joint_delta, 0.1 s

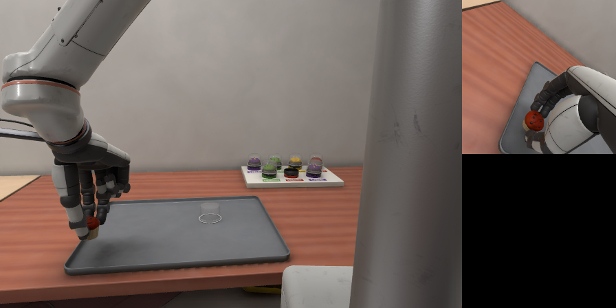R joints -75 25 106 -69 56 94, 339 533 882, 4 0 -100, 100 7 4, 35, tips 22 38 176, 34 96 178, 9 94 177, -14 58 87, -30 57 79. Torso joints 491. Base. Camera -215 249 1143, 97 2 -22, 3 -100 0

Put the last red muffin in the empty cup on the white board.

R546457533506476466496t500502500i500498500m500499500r499501499l501500500 B500500500
